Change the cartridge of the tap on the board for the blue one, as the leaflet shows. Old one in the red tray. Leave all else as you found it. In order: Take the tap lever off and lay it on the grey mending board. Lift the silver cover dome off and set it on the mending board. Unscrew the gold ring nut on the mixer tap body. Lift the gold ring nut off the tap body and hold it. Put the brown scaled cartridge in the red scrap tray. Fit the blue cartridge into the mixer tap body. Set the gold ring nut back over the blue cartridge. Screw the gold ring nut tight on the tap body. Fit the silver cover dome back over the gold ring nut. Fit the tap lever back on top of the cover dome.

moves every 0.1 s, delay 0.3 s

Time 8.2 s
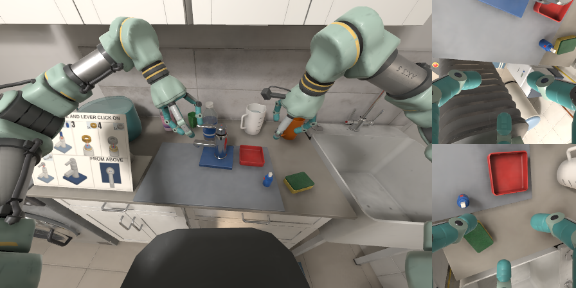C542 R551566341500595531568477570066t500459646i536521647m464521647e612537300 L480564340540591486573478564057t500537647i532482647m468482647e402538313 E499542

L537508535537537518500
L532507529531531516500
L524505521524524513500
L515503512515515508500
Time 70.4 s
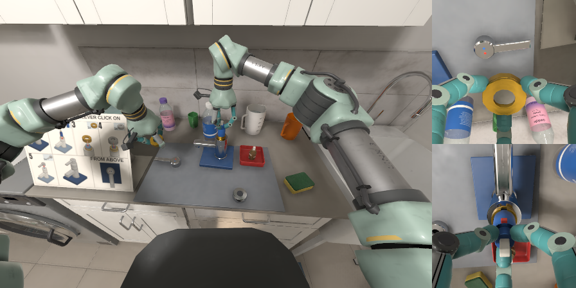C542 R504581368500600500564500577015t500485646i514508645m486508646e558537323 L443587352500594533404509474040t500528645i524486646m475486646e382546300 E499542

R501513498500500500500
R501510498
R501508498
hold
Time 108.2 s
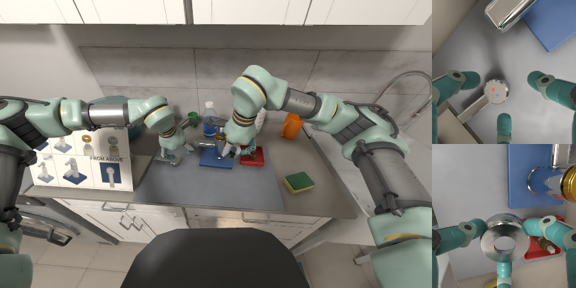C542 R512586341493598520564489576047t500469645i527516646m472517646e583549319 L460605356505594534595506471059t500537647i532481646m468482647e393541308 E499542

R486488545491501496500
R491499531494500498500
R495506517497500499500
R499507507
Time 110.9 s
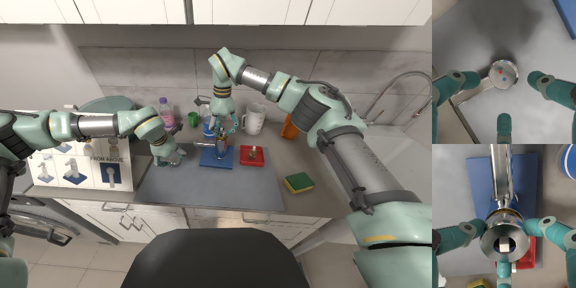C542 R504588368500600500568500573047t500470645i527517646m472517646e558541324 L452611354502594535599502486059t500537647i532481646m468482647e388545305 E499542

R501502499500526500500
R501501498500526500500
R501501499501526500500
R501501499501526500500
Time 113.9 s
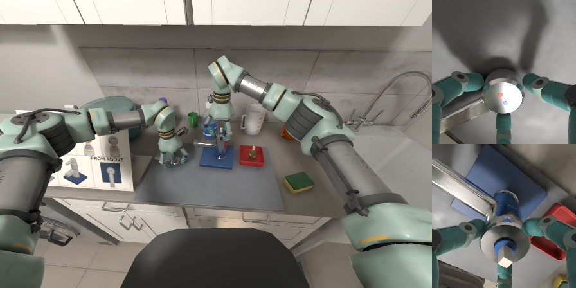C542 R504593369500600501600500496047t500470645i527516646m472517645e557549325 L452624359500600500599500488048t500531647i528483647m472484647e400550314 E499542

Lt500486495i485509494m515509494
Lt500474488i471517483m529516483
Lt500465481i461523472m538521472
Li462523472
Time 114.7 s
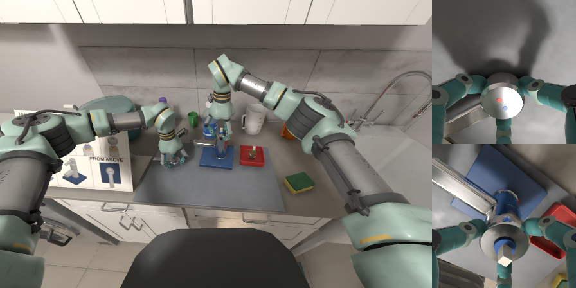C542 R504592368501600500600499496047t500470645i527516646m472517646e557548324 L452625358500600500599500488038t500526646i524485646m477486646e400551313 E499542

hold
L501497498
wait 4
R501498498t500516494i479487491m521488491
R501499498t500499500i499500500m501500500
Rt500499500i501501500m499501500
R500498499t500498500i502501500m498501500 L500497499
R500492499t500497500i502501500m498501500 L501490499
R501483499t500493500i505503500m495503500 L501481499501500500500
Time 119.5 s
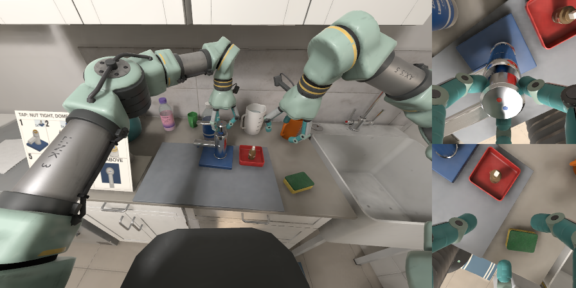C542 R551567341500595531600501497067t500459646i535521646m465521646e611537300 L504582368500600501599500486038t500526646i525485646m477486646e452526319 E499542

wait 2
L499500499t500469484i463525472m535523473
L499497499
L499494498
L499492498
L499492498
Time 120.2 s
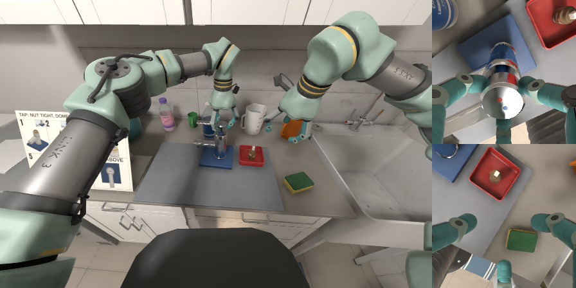C542 R551567341500595531600501497067t500459646i535521646m465521646e611537300 L504582368500600501599500486038t500526646i525486646m477487646e452527320 E499542

hold
hold
hold
hold
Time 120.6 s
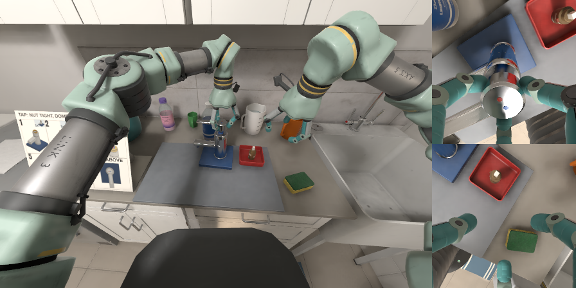C542 R551567341500595531600501497067t500459646i535521646m465521646e611537300 L504581368500600501599500486038t500527646i525486646m477487646e452526319 E499542

hold
hold
L498498497
L496499497
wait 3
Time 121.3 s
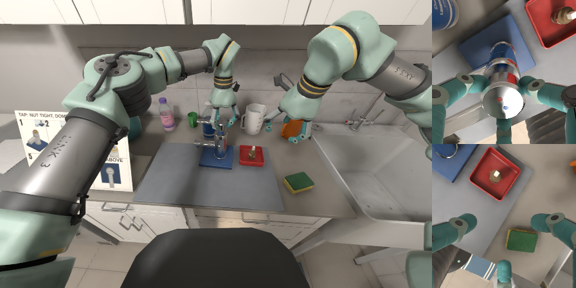C542 R551567341500595531600501497067t500459646i535521646m465521646e611537300 L504580368500600501599500486038t500527646i525486646m477487646e452525319 E499542

hold
L499500498
L499501498
L499502498
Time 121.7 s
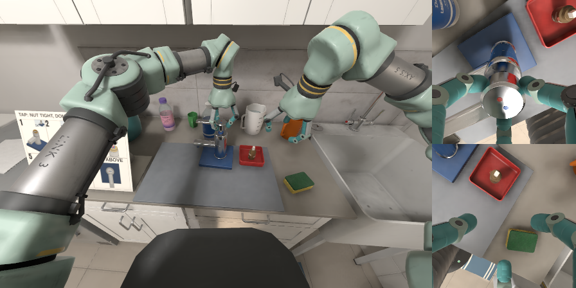C542 R551567341500595531600501497067t500459646i535521646m465521646e611537300 L504580368500600501599500486038t500527646i525486646m477487646e451525319 E499542

L498502498
L498502498
L498502498
L498501497
L499500496
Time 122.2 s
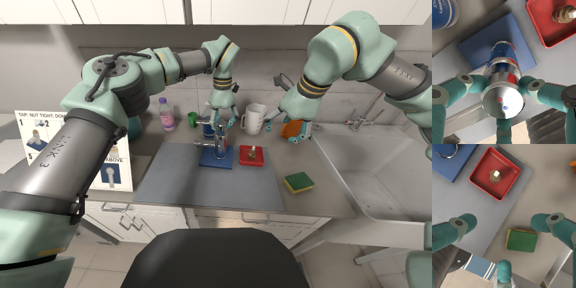C542 R551567341500595531600501497067t500459646i535521646m465521646e611537300 L504581368500600500599500486038t500527646i525486646m477487646e451526319 E499542

L500499497500500500500
L501499498
L501499499
L500499501
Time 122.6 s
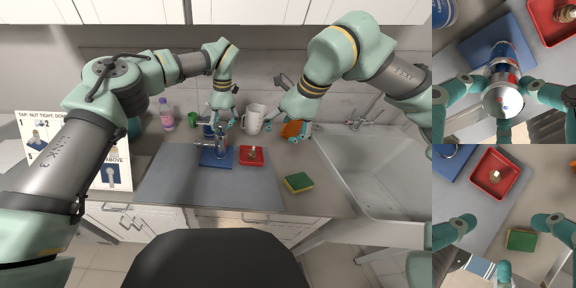C542 R551567341500595531600501497067t500459646i535521646m465521646e611537300 L503582367500600501599500486038t500527646i525486646m477487646e451526320 E499542

hold
L498498501
L496498500
L495498499
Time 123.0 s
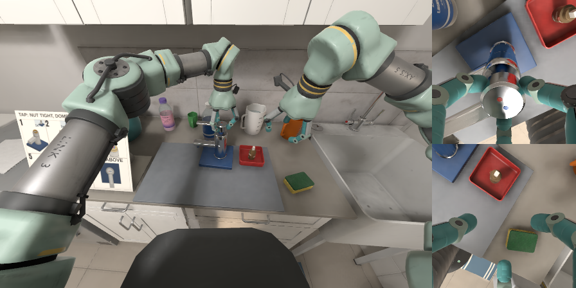C542 R551567341500595531600501497067t500459646i535521646m465521646e611537300 L504582368500600500599500486038t500527646i525486646m477487646e451526320 E499542

L495498497
L497499495
L499499495
L500499495
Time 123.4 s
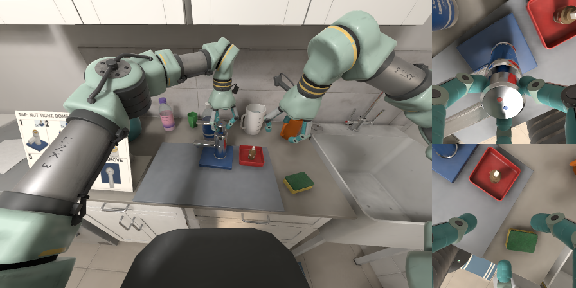C542 R551567341500595531600501497067t500459646i535521646m465521646e611537300 L504582368500600500599500486038t500527646i525486646m477487646e452527320 E499542

L500500497
L500501499
Li463525471m534523474
L499502499
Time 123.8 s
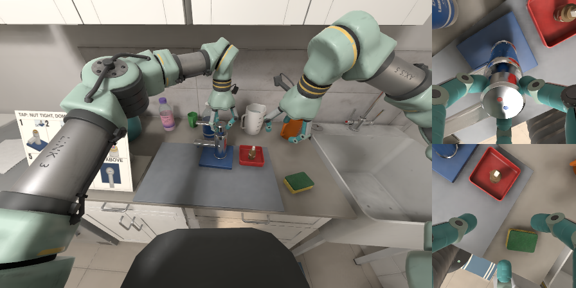C542 R551567341500595531600501497067t500459646i535521646m465521646e611537300 L503582367500600500599500486038t500527646i525486646m477487646e451526320 E499542

L499501499
hold
hold
hold
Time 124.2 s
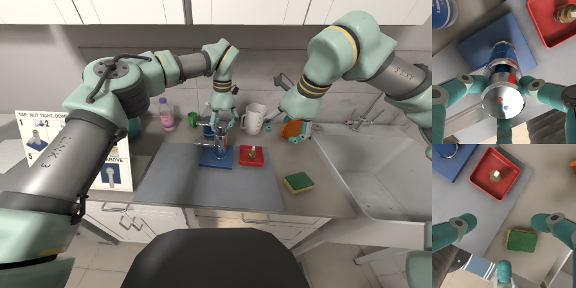C542 R551567341500595531600501497067t500459646i535521646m465521646e611537300 L504583368500600500599500486038t500527646i524486646m477487646e451527320 E499542

L499502498
L499505498
L499508498
L498508498
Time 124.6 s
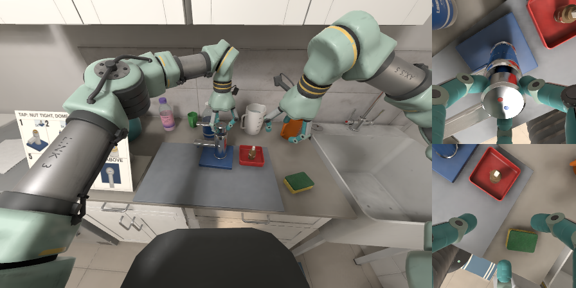C542 R551567341500595531600501497067t500459646i535521646m465521646e611537300 L504584368500600500599500486038t500527646i524486646m477488646e451527320 E499542

L499508498
L499509498
L499511498
L499513498
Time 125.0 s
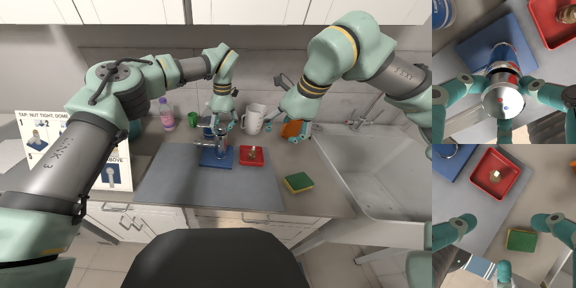C542 R551567341500595531600501497067t500459646i535521646m465521646e611537300 L504585368500600501599500486038t500527646i524486646m477488646e451528320 E499542

R499499500
Lt500467482i462522474m536520474
L499507498
L499502498
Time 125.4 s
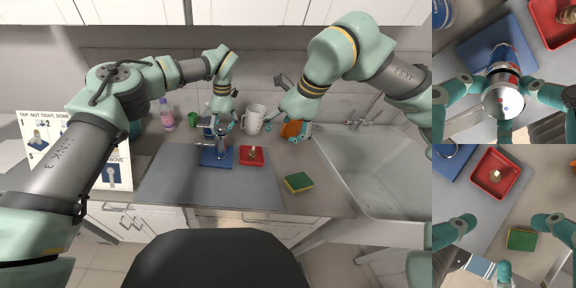C542 R551567342500595531600501497067t500459646i535521646m465521646e611537301 L504586369501600501599500486038t500527646i524486646m477488645e450529321 E499542

L498498498
L498495498
hold
hold
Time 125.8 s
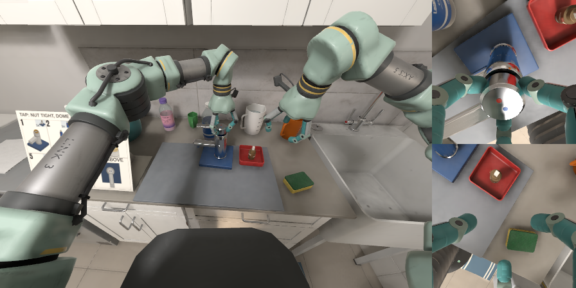C542 R551567342500595531600501497067t500459646i535521646m465521646e611537301 L504586368501600501599500486038t500526646i524485646m477487645e450529321 E499542

hold
L498497498t500475488i470518482m529517482
L498499498t500491497i489507496m511506496
Lt500501500i501500500m499500500
L499498498t500502500i501499500m499499500
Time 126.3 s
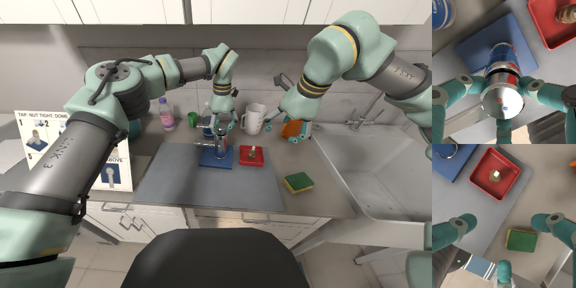C542 R550567341500595531600501497067t500459646i535521646m465521646e611536300 L504586368500600500599500486038t500526646i524485646m477487646e450528320 E499542

L499491498t500502500i502499500m498499500
L498482497t500503500i503498500m497498500
L492472496502500500500t500507500i506497500m494496500e495488496
L483467493505500499500i505498500e478484496
L467472489510500498500i503499500e450486496
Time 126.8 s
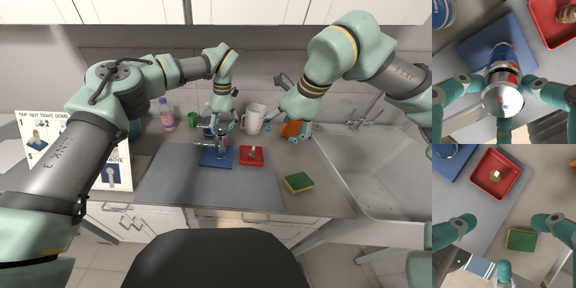C542 R551567341500595531600501497067t500459646i535521646m465521646e611536300 L504585368500600500599500486045t500530646i527483647m474485646e451528320 E499542

L453480485514500497500
L441489482517500496500
L433495479519500496500
L429501477518500496500
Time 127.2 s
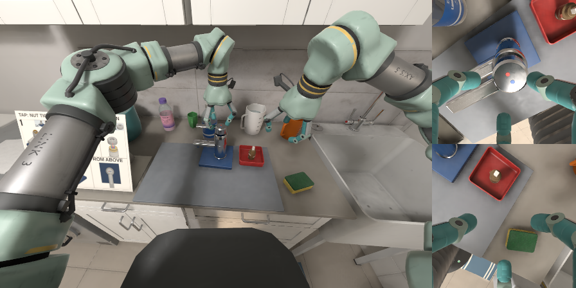C542 R550567341500595531600501497067t500459646i535521646m465521646e611537300 L498576366501600506599500486057t500536646i532481647m469482646e445523319 E499542

L428506476515500498500
L428513476511500500500
L428518478507500502500
L430522479504500503500
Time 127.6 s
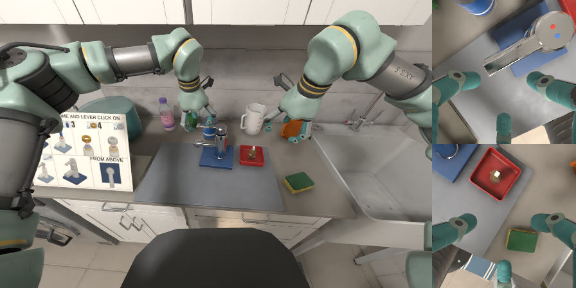C542 R551567341500595531600501497067t500459646i535521646m465521646e611537300 L479575362505597525599499486057t500537646i532481647m468482646e418522315 E499542

L433525480501499504500
L442523483500499504500
L454519486
L470512490500500503500
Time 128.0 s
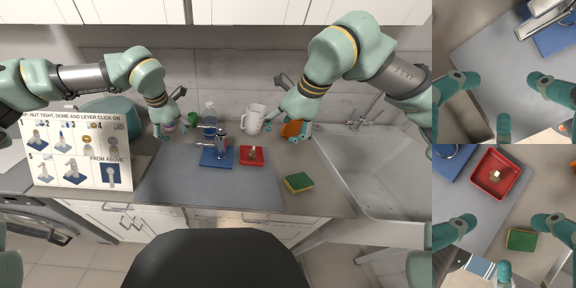C542 R551567341500595531600501497067t500459646i535521646m465521646e612537300 L457580356504594534599501486057t500537646i532481647m468482646e395526306 E499542

L484506494
hold
hold
hold
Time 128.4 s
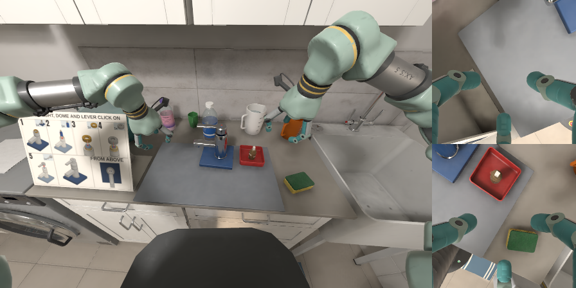C542 R551567341500595531600501497067t500459646i535521646m465521646e612537300 L444586352501594534599504487057t500537646i532481647m468482646e383530298 E499542

hold
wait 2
L501499499
hold
hold
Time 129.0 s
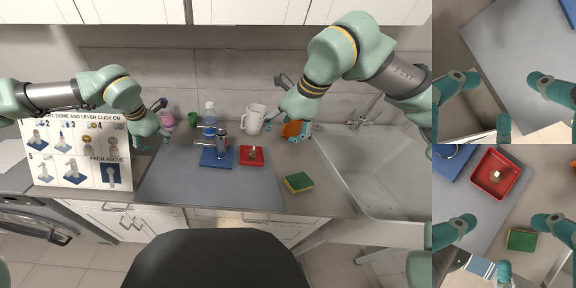C542 R551567341500595531600501497067t500459646i535521646m465521646e612537300 L443587352500594533599505486057t500537646i532481647m468482646e382530297 E499542

hold
hold
hold
hold
hold
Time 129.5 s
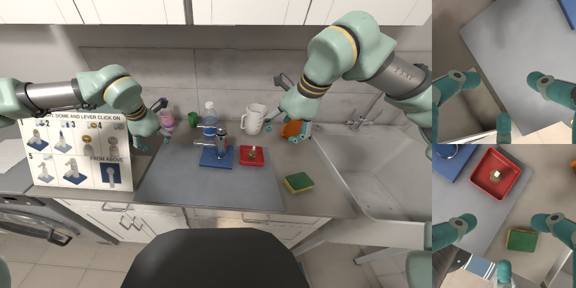C542 R551567341500595531600501497067t500459646i535521646m465521646e612537300 L443587352500594533599505486057t500537646i532481647m468482646e382530297 E499542

hold
hold
hold
hold
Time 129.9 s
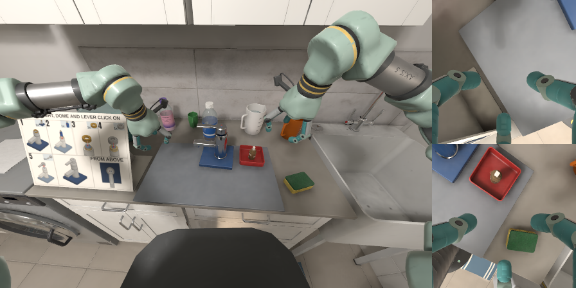C542 R551567341500595531600501497067t500459646i535521646m465521646e612537300 L443587352500594533599505486057t500537646i532481647m468482646e382530297 E499542

done
